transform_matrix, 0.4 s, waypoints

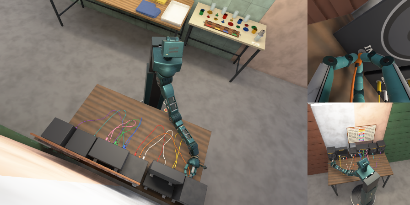R 762 188 46, 86 -41 -30, -24 -84 48, 8, tips 0 -12 151, 11 6 151, -10 6 151. Base. Camera 807 -232 1374, -46 12 -88, 6 99 11
matrix: 0.449 -0.242 0.860 0.762 0.339 -0.844 -0.415 0.188 0.827 0.478 -0.297 0.046; gripper: 0.008; thumb: 0.000 -0.012 0.151; index: 0.011 0.006 0.151; middle: -0.010 0.006 0.151
base: 0.000 0.000 0.000

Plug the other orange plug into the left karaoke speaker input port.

matrix: 0.446 -0.245 0.861 0.772 0.341 -0.843 -0.417 0.181 0.827 0.480 -0.292 0.049; gripper: 0.012; thumb: 0.000 0.009 0.138; index: -0.014 -0.008 0.132; middle: 0.016 -0.009 0.131
base: 0.000 0.000 -0.001
